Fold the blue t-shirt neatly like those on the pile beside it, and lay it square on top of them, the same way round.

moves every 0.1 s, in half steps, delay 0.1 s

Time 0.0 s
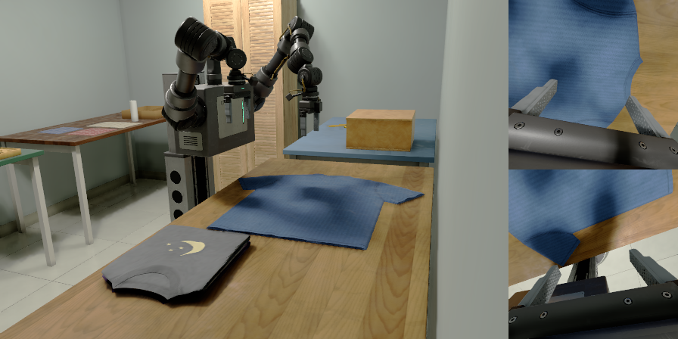C515 R485558642500600501449501414110e459488582 L554578669500600500551500586110e550478728

hold
B495500500
B483500500
B467500500
B454500500
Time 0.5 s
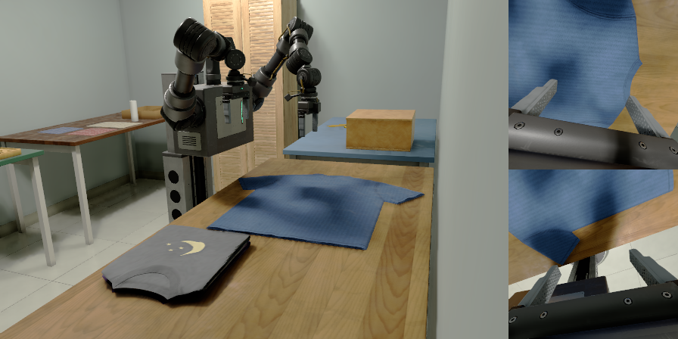C515 R482559644499600501449501414110e456488584 L551578671499600500551500586110e547478730

B446500500
B444500500
B447500500
B458500500
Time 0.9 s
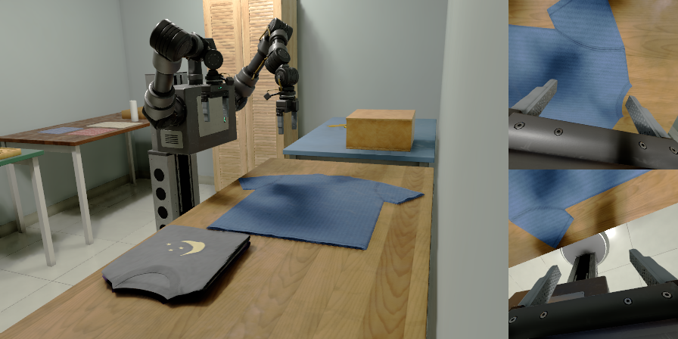C515 R461558656500600501449501414110e438488595 L530577683500600500551500586110e529478741

B472500500
B488500500
hold
hold
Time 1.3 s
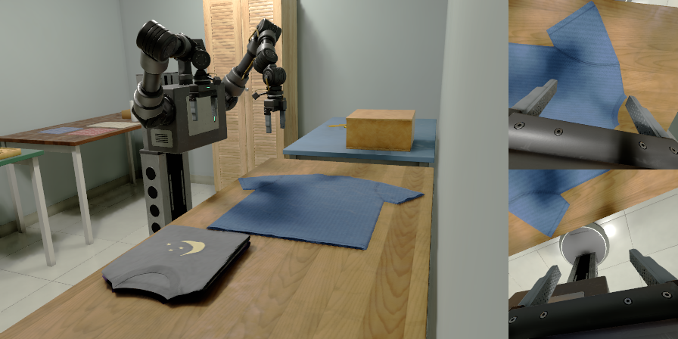C515 R452558662500600500449501414110e427488601 L521577689500600500551500586110e518478747

hold
hold
hold
hold
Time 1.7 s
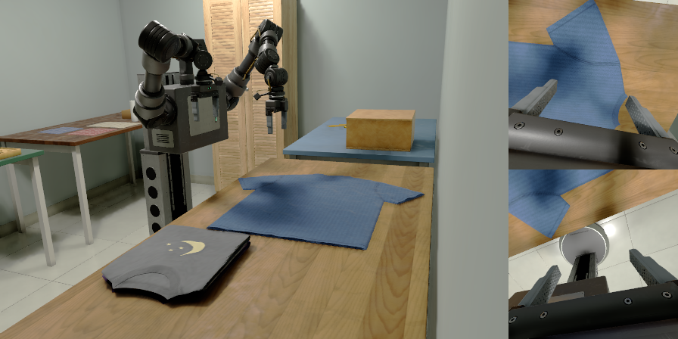C515 R453558661500600501449501414110e427488601 L522578688500600500551500586110e518478747

hold
R503502495500502500496 L500502500500498500496
R501506491500504500492e481492500 L496504502500496500492
R501510484500508500500e447470509 L492506502500490500500
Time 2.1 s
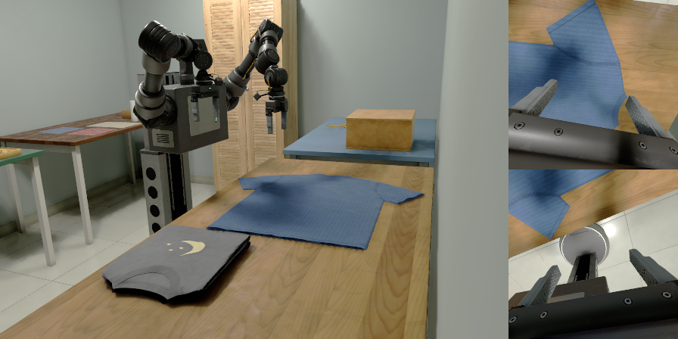C515 R453559660500600501448501415106e427488601 L522578688500600500550500586110e518478747

R502516475500512500496e420450522 L490510501500486500489
R504522464500516500500e410442538 L486514503500482500500
R506528454500520500496e416444546 L483518504500476500496
R506532445500524500500e440462535 L481522504500472500500
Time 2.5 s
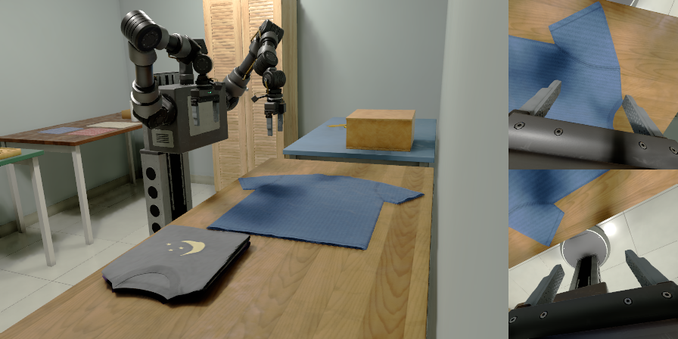C515 R454563654500600501440500420094e413479605 L520580689500600500541500591094e519479747

R508536439500526500496e473492505 L478526505500468500496
R510540435500528500500e502530463 L478528505500466500500
R509542433498530499495e515554439 L479528503500466500497
R509542433498530499500 L476528504500466500500
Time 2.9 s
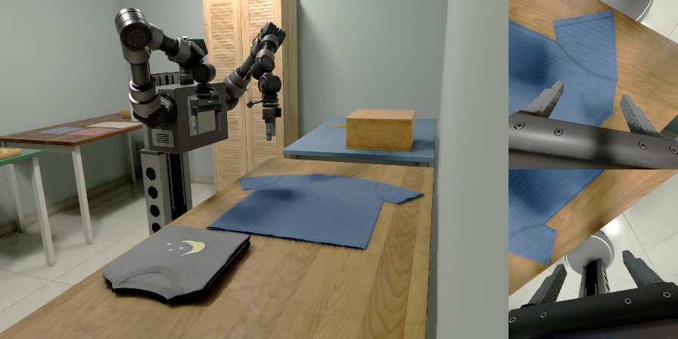C515 R456571642500600501426500433085e406477607 L515586690500600500518500598087e521482745

R508540434498528499496 L476528504500466500496
R510540435498528499500 L474528507500466500500
R510540435498530499496e504556453 L477528507500466500496
R511542434500530500500 L478528505500466500500
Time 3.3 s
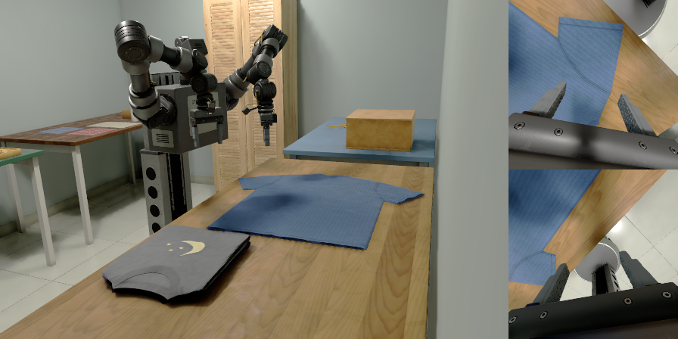C515 R458579628500600501413500450077e407487596 L510592691500600500493500600079e523485742

R508542434500528500496 L476526504499466502496
R508540434497528501500 L475526506499466502500
R509538437498528499496 L477526507500464500496
R511540438498528499500 L477528507500466500500
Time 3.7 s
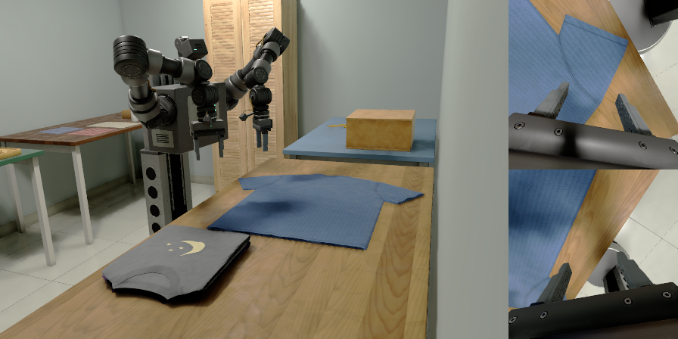C515 R459588614500600501405500469069e407498587 L505598692500600500469500595071e525488739

R510542435500530500496 L476528504500466500496e498512477
R508542434500530500500 L476528504500466500500
R510540435498528499496 L477528507500466500496
R509538437498528499500 L477526507500466500500
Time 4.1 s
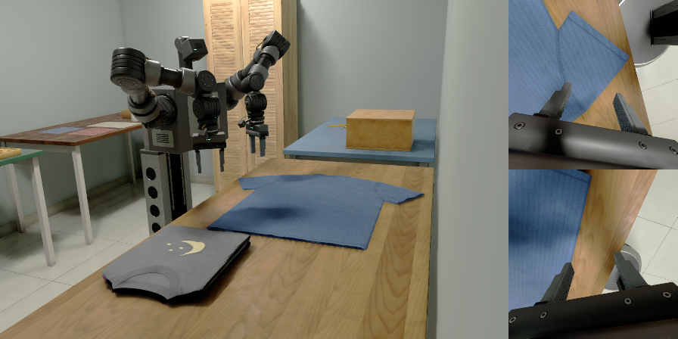C515 R461597600500600501400500490061e406507582 L500604693500600500446500584063e525491734

R511538438498528499496 L477526507500466500496
R510540435498528499500 L476528504500466500500
R511542434500528500495 L476528504500466500496
R510540435500528500500 L477528507500466500500
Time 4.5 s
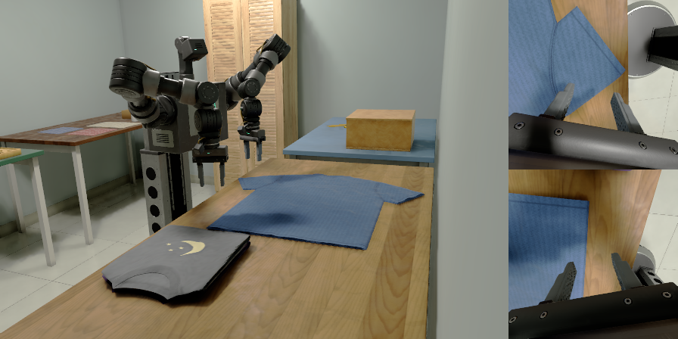C515 R463605587500600501401500510052e406514579 L496609694500600500427500568055e525495729

R509538437498528499496 L477526507500466500497e493516477
R509534444498526499500e507534488 L480524506499470502500e492516479
R508530450498522499496e507538488 L483520504500474500496
R506524461498518499500e508532491 L485516502500478500500
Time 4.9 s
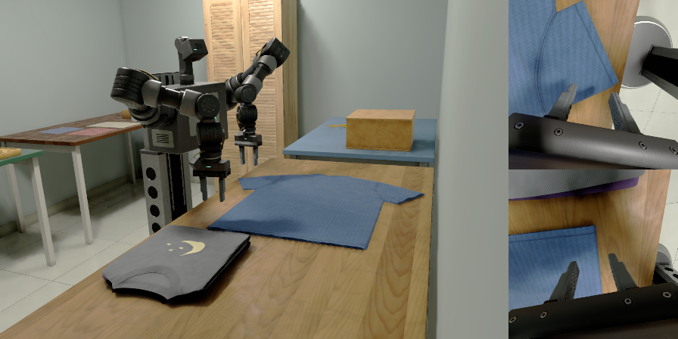C515 R465613574500600501404500530044e408520577 L491615695500600500413500549048e524499724

R503520469500514500496e508520495 L487514501500482500496
R503514481500510500500 L491508504500490500500
R503508488 L496504502500494500500
L499502502
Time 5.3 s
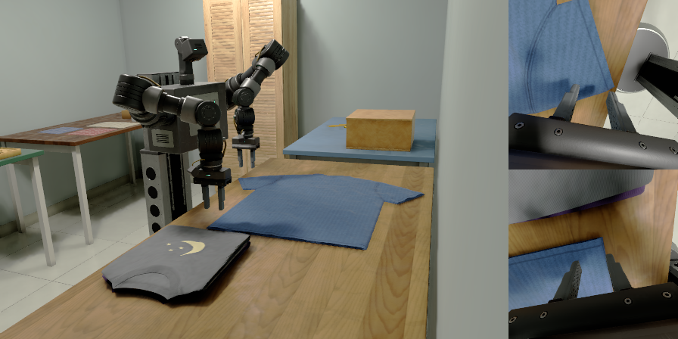C515 R465617568500600501408500538040e409525575 L489617695500600500408500540044e522501721

hold
hold
hold
R500508500500502500500 L500508500
R502518501 L497520501
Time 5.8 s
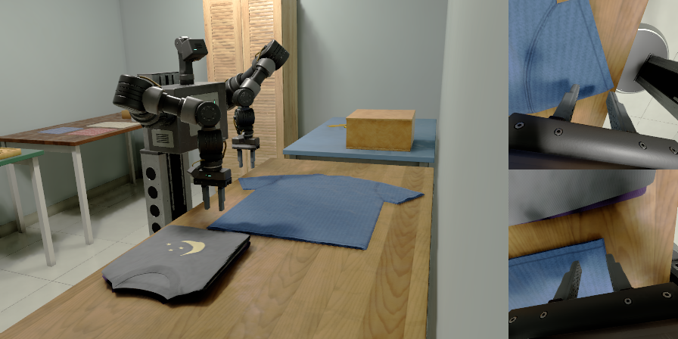C515 R465618568500600500408500538040e409525575 L489618696500600500408500539044e522502721

R502530501 L496530502
R502536501 L496536502
R500538500e503536492 L496538502
R500536500 L496538502e517544485
